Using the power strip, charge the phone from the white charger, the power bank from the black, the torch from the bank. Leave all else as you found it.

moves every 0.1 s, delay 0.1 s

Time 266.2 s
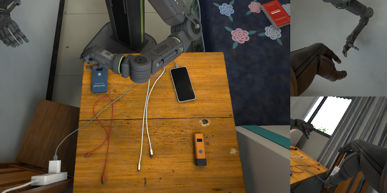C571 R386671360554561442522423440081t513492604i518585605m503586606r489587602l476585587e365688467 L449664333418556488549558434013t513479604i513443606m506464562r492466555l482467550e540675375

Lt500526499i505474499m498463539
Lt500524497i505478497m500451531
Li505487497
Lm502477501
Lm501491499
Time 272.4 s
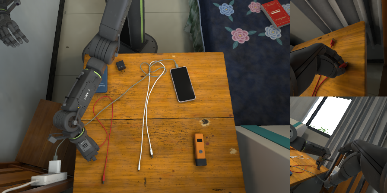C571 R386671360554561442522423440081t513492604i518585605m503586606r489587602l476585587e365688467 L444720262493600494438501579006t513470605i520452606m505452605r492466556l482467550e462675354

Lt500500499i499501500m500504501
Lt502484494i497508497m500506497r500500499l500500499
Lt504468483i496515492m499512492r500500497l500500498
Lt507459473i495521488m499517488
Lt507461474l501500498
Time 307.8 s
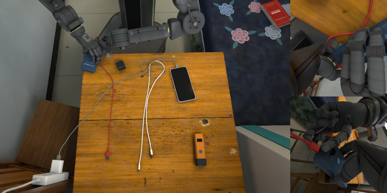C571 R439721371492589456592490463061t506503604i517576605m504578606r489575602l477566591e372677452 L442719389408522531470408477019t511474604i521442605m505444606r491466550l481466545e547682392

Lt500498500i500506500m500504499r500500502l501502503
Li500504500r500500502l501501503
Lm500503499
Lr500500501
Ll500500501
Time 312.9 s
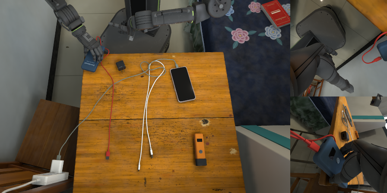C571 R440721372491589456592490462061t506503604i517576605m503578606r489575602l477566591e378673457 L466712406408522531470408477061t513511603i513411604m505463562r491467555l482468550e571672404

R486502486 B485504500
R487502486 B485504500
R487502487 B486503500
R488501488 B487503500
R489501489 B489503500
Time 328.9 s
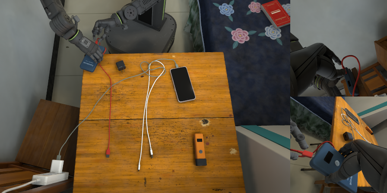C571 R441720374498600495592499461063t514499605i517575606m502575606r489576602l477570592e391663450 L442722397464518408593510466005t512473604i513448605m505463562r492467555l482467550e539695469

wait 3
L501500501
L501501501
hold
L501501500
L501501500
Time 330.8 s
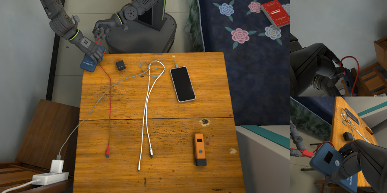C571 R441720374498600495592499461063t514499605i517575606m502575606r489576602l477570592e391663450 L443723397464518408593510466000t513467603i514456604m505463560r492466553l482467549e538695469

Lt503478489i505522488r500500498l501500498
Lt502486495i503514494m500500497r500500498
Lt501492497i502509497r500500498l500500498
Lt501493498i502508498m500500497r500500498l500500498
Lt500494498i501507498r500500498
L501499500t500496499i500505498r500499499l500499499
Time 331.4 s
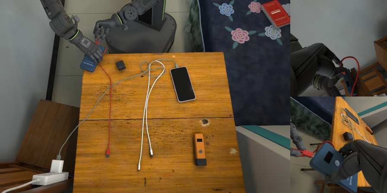C571 R441720374498600495592499461063t514499605i517575606m502575606r489576602l477570592e391663450 L443723397464518408593510466000t513468604i514455605m506463556r492467550l482467546e538695470

Li500504499m500500501
L502498499r499498501l500499501
L503497499m500500502l500500501
R501502502 L503496498r500500501
L503495498t500497500i500503499m500500502r500500501l500501501
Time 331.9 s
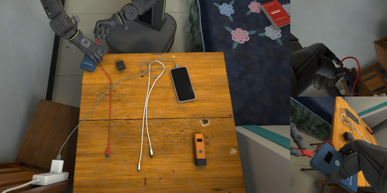C571 R441720374498600495592499460063t514499605i517575606m502575606r489576602l477570592e391663450 L443722397464518408593510466000t513469604i514455606m506463556r491465550l482466545e539695469

L503496497r500500502
L502497497m500500502r500500502l500500502
R501502502r501494500 L500498496m500500502
Lr500501501l501500501
L499499496r500501501
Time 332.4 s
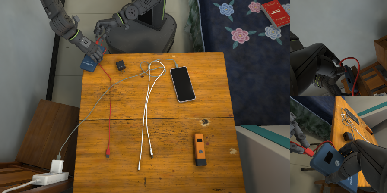C571 R441720374498600494592499460063t514499605i516575606m502575606r489576602l477570592e391663450 L444721396464518408593510466000t513469605i514455606m506463558r492465552l482466547e541695468

Lm500500501l501501501
Lt500498499i500502499r500500501
R501502503 Lm500500501l500500501
hold
Li500502500
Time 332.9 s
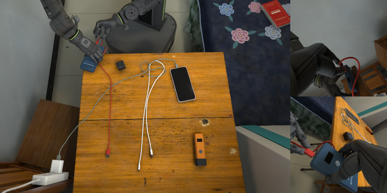C571 R441720374498600494592499460063t512499605i516576606m502575606r489576602l477570592e391663450 L444721396464518408593510466000t513469605i514455605m506463560r492466554l482467549e541695467

hold
Rt503546493
R501502503 L499499497
R501502504501501501500 L498499497
R501502505 L497499496
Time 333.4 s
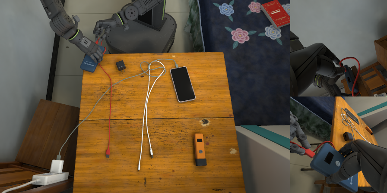C571 R441720374498600494592499460063t511499605i516576606m502575606r489576602l477570592e391663450 L444721396464518408593510466000t513469604i514455606m505463560r492466554l482467549e541695467

Rr500494500 L497499496
R501503505
Rt506546493
Rr501493500 L499499496
hold
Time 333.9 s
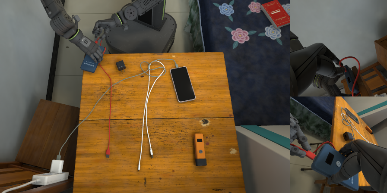C571 R441720374498600494591499459063t508500605i516576606m502576605r489578602l477570592e390663450 L443721395464518408593510466000t513469604i514455606m505463560r492466554l482467549e540695466

R501502504501500500500r501493500
hold
Rt507545493
hold
R502502504501501501500
R502502504501502501500
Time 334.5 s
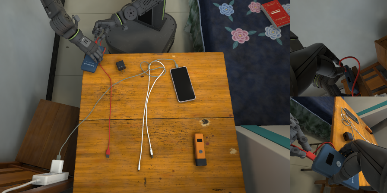C571 R441720374499600494591499459063t506500605i516576606m502577605r489578602l477570592e390663451 L443721395464518408593510465000t513469604i514455606m505463560r492466554l482467549e540695466

R502502505501503501500
R502502505501504501500 L500500496
R503502505501505501500r501493501
R503502506501506500500 L499499495
R504502506501506500500r501493501
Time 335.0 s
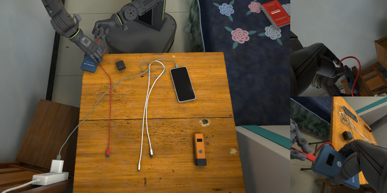C571 R441720375498600495589499455063t503501604i516576606m502577605r489580602l477570592e390663451 L443721395464518408593510465000t513469604i514455606m505463560r492466554l482467549e540695466

R504503506501506500500t511545494r500494500
R503503505501505501500
R503502505501504501500t512545494 L500499496
R503502505501503501500
hold
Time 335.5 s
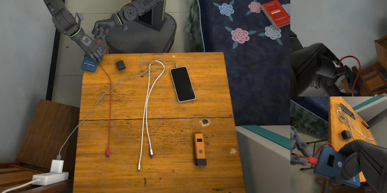C571 R441720375498600495586499449063t500501604i516576606m502578605r489581602l477570592e389663453 L442721395464518408593510466000t513469604i514455606m505463560r492466554l482467549e540695466

hold
hold
hold
L499500495
R502502504501499500500
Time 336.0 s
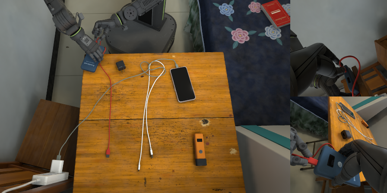C571 R441720376498600495585499448063t499501604i516576606m502578605r489581602l477570592e389663453 L442721395464518408593510466000t513469604i514455606m505463560r492466554l482467549e540695466

R501502502501497500500 L500499496
R501502501501495501500 L501499498
R500502500501494501500 L502499499
R500501499501494501500 L502500501
R499501499501495501500r500492501
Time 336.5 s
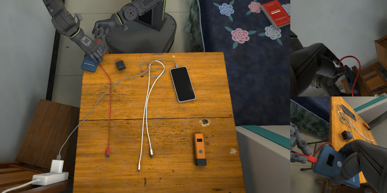C571 R441720375498600495588499452063t502501604i516576606m502577605r489581602l477570592e389663452 L443721395464518408593510466000t513469604i514455606m505463560r492466554l482467549e540695466

R499501499501496501500 L501500501
L501500501
hold
Rt507545493
hold
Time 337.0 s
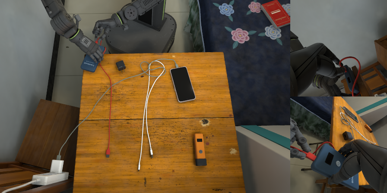C571 R441720375498600495590500457063t508500605i517576606m503577605r489579602l477570592e390663451 L443721395464518408593510466000t512469604i514455606m505463560r492466554l482467549e540695467

hold
L501499501
hold
Rt506545493 L501499502
hold
L501500503
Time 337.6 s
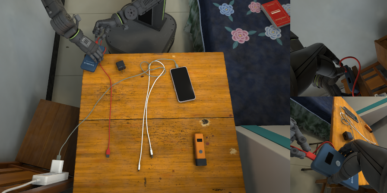C571 R441720375498600495590500457063t509500605i517576606m503577605r490578602l477570592e390663451 L443721396464518408593510466000t512469605i514455606m505463560r492466554l482467549e541695467

Lm500500501
hold
Rr500494500
hold
hold
Rr500494500 Lt500498500i500501500r500500501
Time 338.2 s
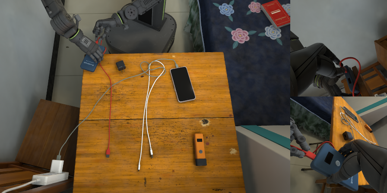C571 R441720375498600495590500457063t510500605i517576606m503576605r490578602l477570592e390663451 L443721396464518408593510466000t512470605i514455606m505463561r492466554l482467549e540695468

Lt501502500i500496500l500500501
Lt500505500i499491500m500500501r500500501
Lt500506499i499490499r500500501
hold
Rt504545493
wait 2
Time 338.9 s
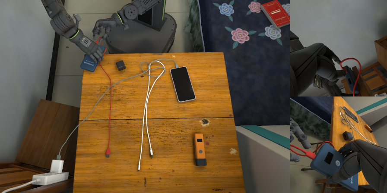C571 R441720375498600495590500457063t511500605i517576606m503576605r490578602l477570592e390663451 L443721396464518408593510466009t512476604i513446605m506463562r492466555l482467550e540695468

hold
Rr500494500
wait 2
L502488502
L505476502499500500500
L515464499496501497500
L527460495492503493500
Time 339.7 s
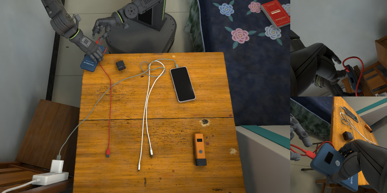C571 R441720375498600495590500457063t511500605i517576606m503576605r490577602l477570592e390663451 L444719396464518408593510466010t512476604i513445605m506463562r492466555l482467550e543695466

L542463488488505489500
L554469481484506485500
Rr500493500 L561473476481507482500
L563476473479507481500
L564480469478507481500
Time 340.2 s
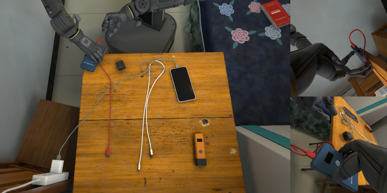C571 R441720375498600495590500457063t511500605i517576606m503576605r489577602l477570592e390663451 L460704391461509408591489460010t512476604i513445605m506463562r492466555l482467550e569689442

L563484465478507481500
L561489461479507482500
L560492458479507482500
L560494456480506482500
L560495455480506482500
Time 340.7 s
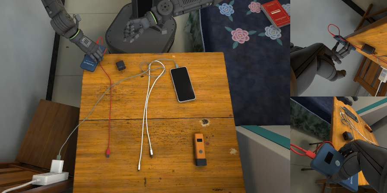C571 R441720375498600495590500457063t512500605i517576606m503576605r489577602l477570592e390663451 L482698379453495412581458459010t512476604i513445605m506463562r492466555l482467550e591668428

L560495454480506482500
L561495454480506482500
L562496454480506481500
L563496455480506481500
L563496454480506481500
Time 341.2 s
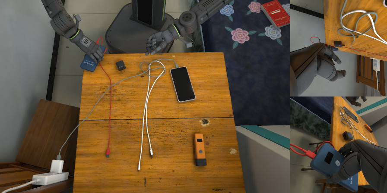C571 R441720375498600495590500457063t512500605i517576606m503576605r489577602l477570592e390663451 L507695359440484421562428468010t512476604i513445605m506463562r492466555l482467550e599657433

L563496455480505482500
L560496457481505483500
L555496462483504485500
L546497468486503487500
L535498476490502490500
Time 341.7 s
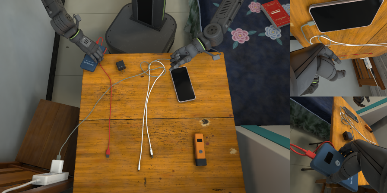C571 R441720375498600495590500457063t512500605i517576606m503576605r489577602l477570592e390663451 L528693343430480431541410484010t512476604i513445605m506463562r492466555l482467550e598659434

L522499486494501493500
L512499493
hold
L502499500499500500500
hold
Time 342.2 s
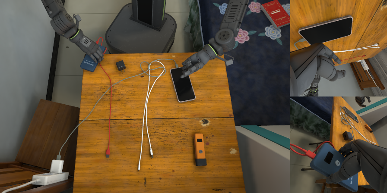C571 R441720375498600495590500457063t512500605i517576606m503576605r489577602l477570592e390663451 L539693335426480436531405494010t512476604i513445605m506463562r492466555l482467550e597660432

hold
hold
Re504506501
R500501500e511517505
Re519528509
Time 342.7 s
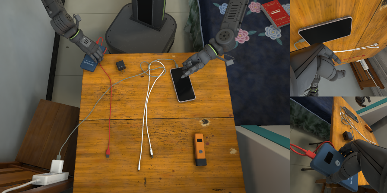C571 R441720375498600495590500457063t512500605i517576606m503576605r489577602l477570592e390663451 L540693335426480436531405494010t512476604i513445605m506463562r492466555l482467550e597660433

R500501500500500500500t503546493e527535512
Re532537512
Re537536511
R499501501500500501500e541533509
Re545530507
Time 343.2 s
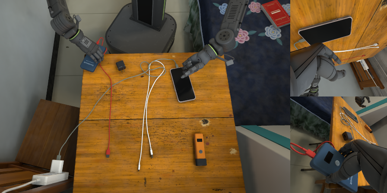C571 R441720374499600495590499457063t513500605i517576606m502576605r489576602l477570592e400676455 L540693335426480436531405494010t512476604i513445605m506463562r492466555l482467550e597660433

R498501502e546525505
Re535517503
hold
hold
hold
